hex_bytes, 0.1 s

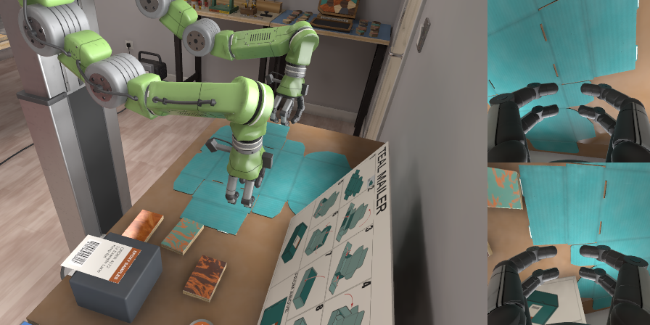R 40 515 610, 6 98 18, 32 -20 93, 30, tips 18 -23 131, 18 23 130, -18 23 130, -18 -23 130. L 160 517 949, -9 98 -19, 57 20 80, 30, tips 18 23 131, 18 -22 130, -18 -22 130, -18 22 130. Base. Camera 593, 4 58 82, 100 -6 0

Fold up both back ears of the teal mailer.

7DA86B8457F57FF7FEC468008008008008008008008008008008008007EC86781580D7E970CC36800800800800800800800800800800800800800800800
